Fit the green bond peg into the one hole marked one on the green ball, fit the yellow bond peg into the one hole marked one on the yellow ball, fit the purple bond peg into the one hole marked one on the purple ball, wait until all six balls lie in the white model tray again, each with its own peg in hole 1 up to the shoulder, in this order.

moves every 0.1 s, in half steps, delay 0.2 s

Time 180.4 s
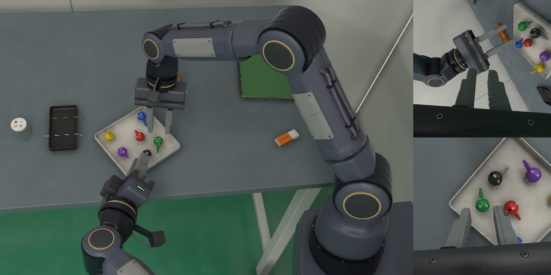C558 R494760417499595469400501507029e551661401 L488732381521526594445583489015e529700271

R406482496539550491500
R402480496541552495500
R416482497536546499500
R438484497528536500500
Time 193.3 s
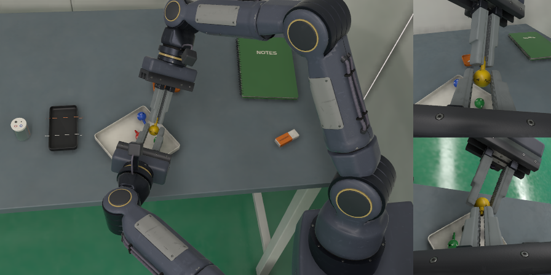C558 R493735406478565427412455486005e562658409 L493738404520525595597506478022e533701294

L502498496500498500508
L502498496
hold
hold
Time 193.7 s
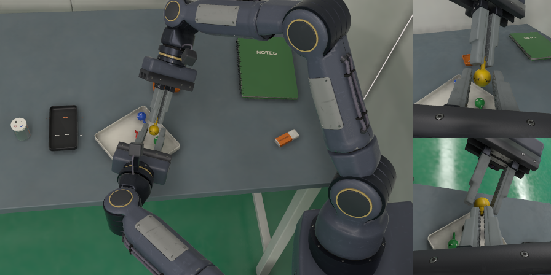C558 R493736406478565427412455486005e562658409 L493738404519525595598505479034e533700293

hold
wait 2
L502498496
L501494488
L498492476
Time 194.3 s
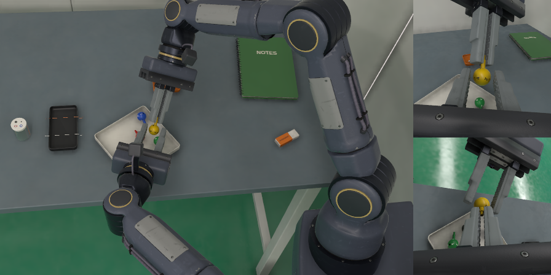C558 R493735406478565427412455486005e562658409 L493738404519525595598505479030e533700293

L493486459
R500500498500502498500 L490484445500502500500
R488510505501514490500 L486478429
R471526514502530480500 L484478420498504500500
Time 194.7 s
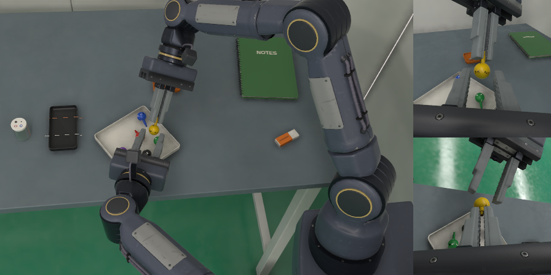C558 R493736406478565427412455486005e562658409 L491737398519525595598506479030e533698290

R450546524503552468500 L486478427
R431562532501570460500 L491482443
R423570536497582458500 L496490470500502500500
R423570538497582462500 L501494488
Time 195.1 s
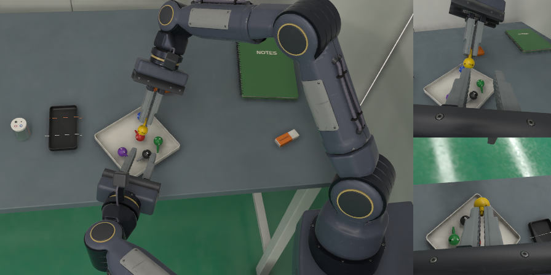C558 R485743410472570435405471510005e558661409 L488732384520526594597505478030e532693279

R433570535497576468500
R448564526496560478500
R471554514497536488500 L502498498
R490542505
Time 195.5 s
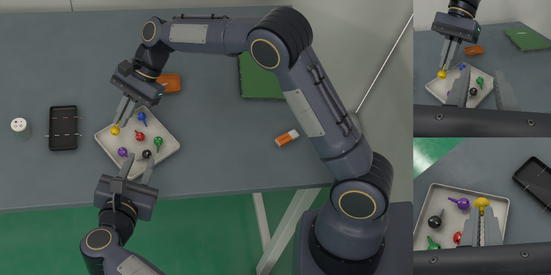C558 R470758417460578451420496559005e548667408 L488732381521526594597505477030e532692277

R500526500500504500500
R502512498
R502504498
hold
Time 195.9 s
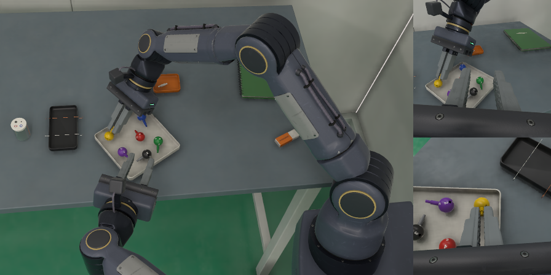C558 R467766419458578455427500568005e543672408 L487732381521526594597505477030e532692277

hold
hold
R502496498500500500514 L502492478500498500500
R502496498500500500510 L502484456
L498474424500494502500
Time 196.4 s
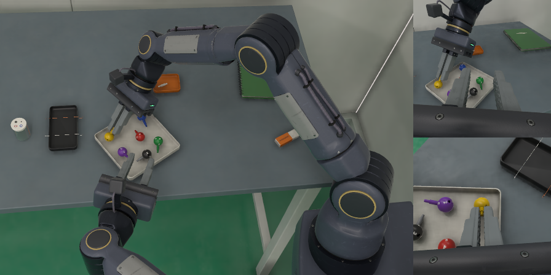C558 R467766419458578455427500568005e543673408 L488732381521526594597505477030e532692277

R504494500 L498470404498492504500
R508482505 L495466385498490504500
R511466509 L497466385498492502500
R515456513 L498470404500494502500
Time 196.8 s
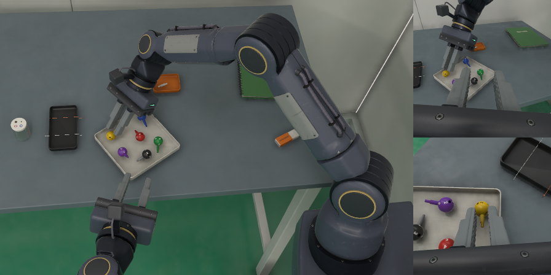C558 R467766419458578454426500568015e543672408 L487727365516527595598507482030e534685265

R515456511502498500500 L499480436500496502500
R512468505511486507500 L501490468
R507482493523470514500
R505490484540448523500
